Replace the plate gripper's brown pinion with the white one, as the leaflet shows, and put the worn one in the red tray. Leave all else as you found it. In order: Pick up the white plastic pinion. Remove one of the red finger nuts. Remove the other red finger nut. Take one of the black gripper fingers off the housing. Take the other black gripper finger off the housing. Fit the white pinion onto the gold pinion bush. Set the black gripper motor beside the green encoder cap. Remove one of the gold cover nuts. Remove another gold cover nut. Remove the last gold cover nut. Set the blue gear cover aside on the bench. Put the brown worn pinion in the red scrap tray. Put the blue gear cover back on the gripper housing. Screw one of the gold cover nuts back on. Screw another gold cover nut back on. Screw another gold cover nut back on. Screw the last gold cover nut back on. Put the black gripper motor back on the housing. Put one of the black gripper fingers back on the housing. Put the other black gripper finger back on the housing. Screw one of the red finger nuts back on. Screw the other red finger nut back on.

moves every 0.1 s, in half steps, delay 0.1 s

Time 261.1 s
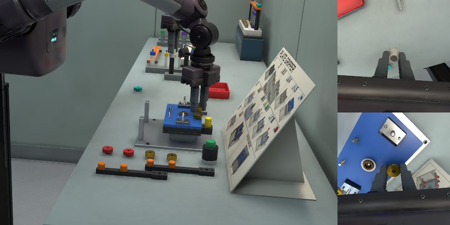C518 R529610598500600500568500573024e466515559 L509586683500600500452500412017e451508729

R494498500500390500500e504506506
R492498499500392500500e502502506
R492498499500392502500e502504506
R492498499500392502500e504506506
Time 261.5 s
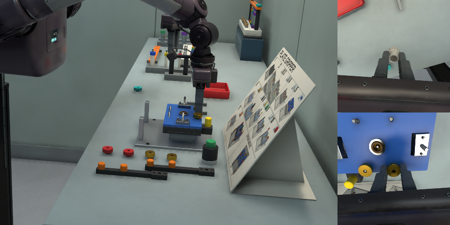C518 R529610599501600500491500600024e466515559 L509586683500600500452500412017e451508729

R492498497500392500500e504504506
R492498497500390500500e501502508
R492498497500392502500e503506508
R494496498500392500500e503504508
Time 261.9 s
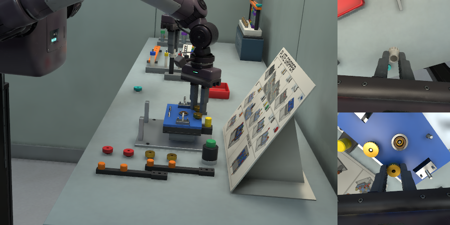C518 R529610599501600500420500560024e466514559 L509586683500600500452500412017e451508729

R494494498500392500500e502502506
R494494496500392500500e504504506
R494492496500392500500
R496492498498402500500
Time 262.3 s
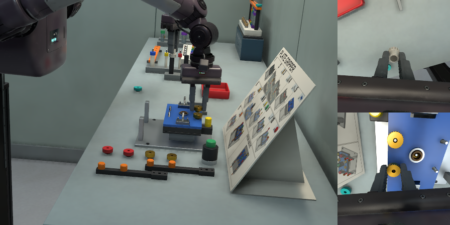C518 R528610599500600501402500482024e466514559 L509586683500600500452500412017e451508729

R496494498498442500500
R498494498
hold
R498498498500500500500
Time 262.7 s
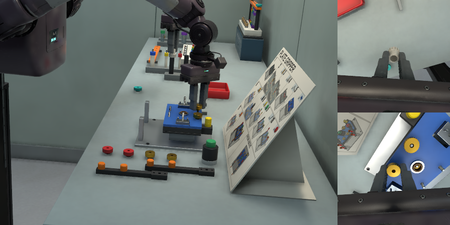C518 R528609599500600500420500439024e464511561 L509586683500600500452500412017e451508729

hold
R496498498
R496494498500506500500
R496484498500524500500
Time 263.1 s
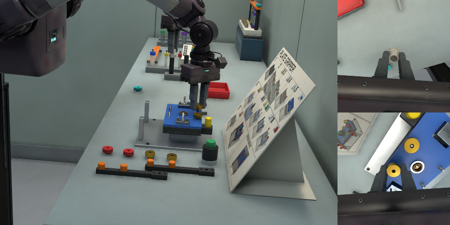C518 R528609599500600500420500440024e464511562 L509586683500600500452500412017e451508729

R494474494500544500500
R481472481502558498500
R463476465502568500500
R444482446500572500500
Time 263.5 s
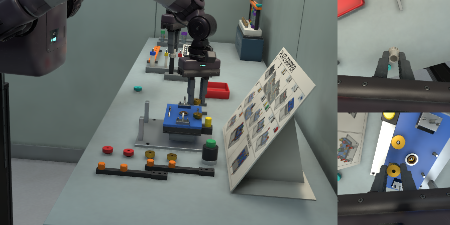C518 R526604596500600500404501472024e464510557 L509586683500600500452500412017e451508729

R433490435500574500500
R427496430500574502500
R425498428500572502500
R425500428500572502500
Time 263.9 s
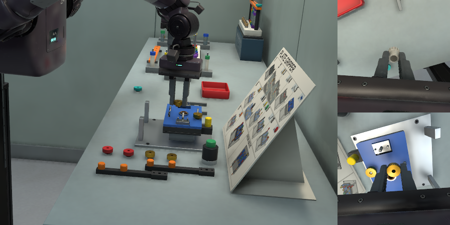C518 R511602582500600500404500528024e457509537 L509586683500600500452500412017e451508729

R425504428500574502500
R427506430500574500500
R425510428500572500500
R425514428500572502500
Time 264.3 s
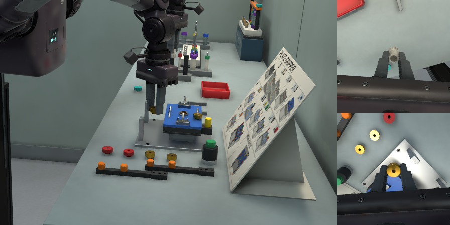C518 R495603566501600501434500575024e446512517 L509586683500600500452500412017e451508729

R427520430500574502500
R431530433500574502500
R435540437500572502500e435540451
R442554445498572500500e445540462
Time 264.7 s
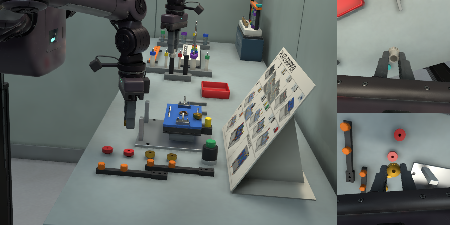C518 R480609551500600501484499599024e431521502 L509586682500600500452500412017e452508729

R453562456498574500500e458542471
R470562474500574500500e481536485
R485556489500566500500
R494542496500540500500
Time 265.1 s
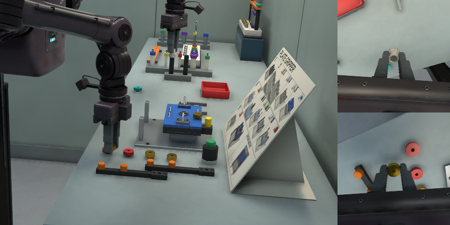C518 R472623542500600501539499592024e421530495 L509586682500600500452500412017e452508729

R498526500500514500500
R498510502
hold
R498498500500500500500
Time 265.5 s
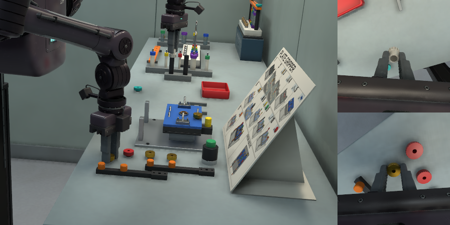C518 R472628542500600500550500587024e422532495 L509586682500600500452500412017e452508729

hold
R500500500500500500514
R500500502500500500512
hold
R498500500
